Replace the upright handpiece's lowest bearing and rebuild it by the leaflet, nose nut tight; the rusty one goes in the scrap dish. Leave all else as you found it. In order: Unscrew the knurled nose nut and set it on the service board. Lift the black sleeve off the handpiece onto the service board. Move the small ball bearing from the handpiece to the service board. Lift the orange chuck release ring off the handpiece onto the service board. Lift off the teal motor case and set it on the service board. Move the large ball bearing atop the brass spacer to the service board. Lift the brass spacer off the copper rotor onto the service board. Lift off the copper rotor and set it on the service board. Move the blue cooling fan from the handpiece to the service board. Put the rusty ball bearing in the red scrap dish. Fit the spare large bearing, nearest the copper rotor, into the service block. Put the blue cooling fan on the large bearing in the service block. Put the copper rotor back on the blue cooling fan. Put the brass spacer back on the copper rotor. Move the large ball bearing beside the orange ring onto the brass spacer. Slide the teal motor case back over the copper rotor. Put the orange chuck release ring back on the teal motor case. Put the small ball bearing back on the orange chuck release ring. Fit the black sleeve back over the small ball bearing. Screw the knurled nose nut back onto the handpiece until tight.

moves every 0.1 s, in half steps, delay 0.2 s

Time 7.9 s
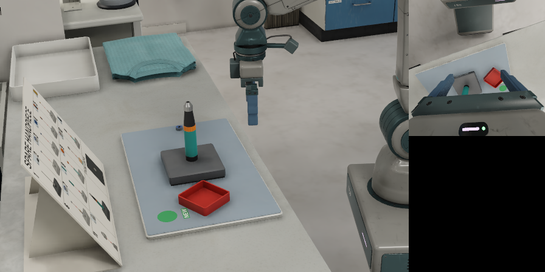C528 R515660590499600500499500400110e601579590

hold
R499488503
R497470506499502503500
R491444512501504506500
R488420516500506509500
R481408524501508511500
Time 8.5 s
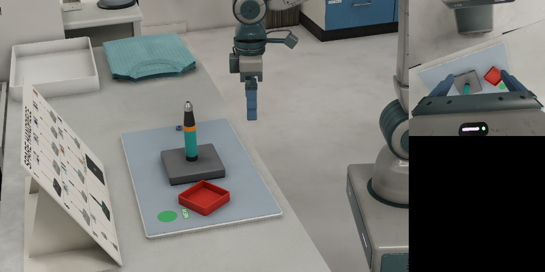C528 R515656591498600500498500400110e601579590

R478408535502510515500
R474424540503510517500
R472442541501510518500
R476462536501510513500
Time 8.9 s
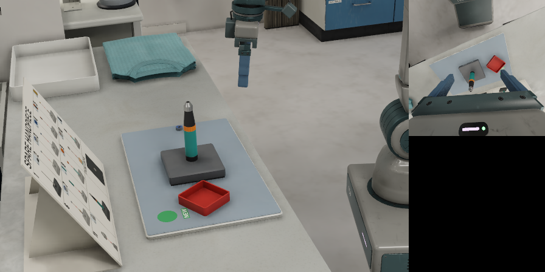C528 R511638597489599501492501400110e605579590

R482476526501508511500
R490488515501504506500
hold
hold
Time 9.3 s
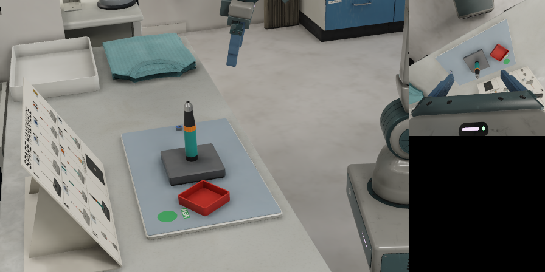C528 R507630603480598503486500401110e605579590

hold
R500500500
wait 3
R498500501
R494500501 B498500500
R488500500 B495500500
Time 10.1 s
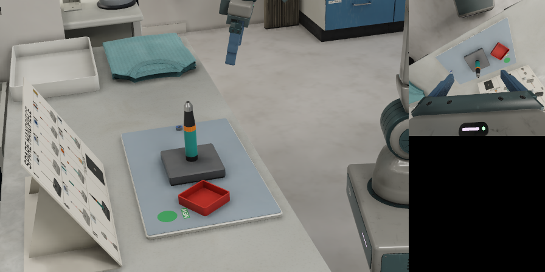C528 R507630603480598503486500401110e605579590

R486500499 B492500500
R481500499 B490500500
R475500500 B488500500
R471500502 B486500500
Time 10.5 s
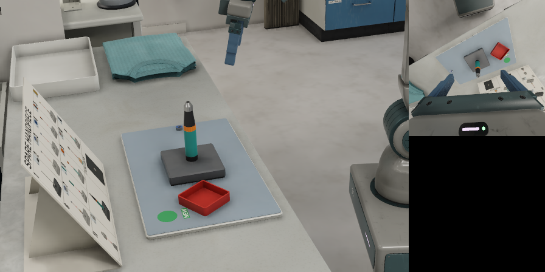C528 R506630603480598503486500401110e605579590

R470500500 B485500500
R469500501 B484500500
R468500500 B484500500
R469500501 B484500500
